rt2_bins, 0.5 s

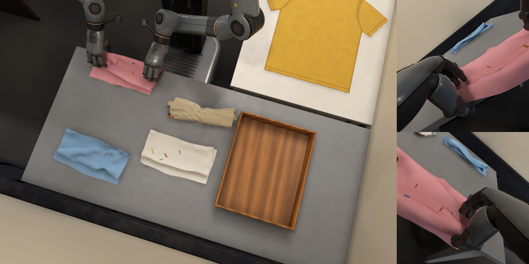R 348 -192 19, 4 6 -100, 100 0 4, 50, tips 17 13 123, 27 80 125, 6 80 124, -16 80 121. L 346 9 8, 33 -6 -94, -94 -1 -33, 50, tips 17 -13 124, 27 -80 125, 6 -80 125, -16 -80 121. Base. Camera 762 348 1165, -19 -6 -98, -30 95 0

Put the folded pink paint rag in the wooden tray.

0 130 128 135 129 177 127 121 128 128 128 128 128 128 128 128 128 128 128 128 128 128 128 128 128 128 126 128 128 128 128 128 128 128 128 128 128 128 128 128 128 128
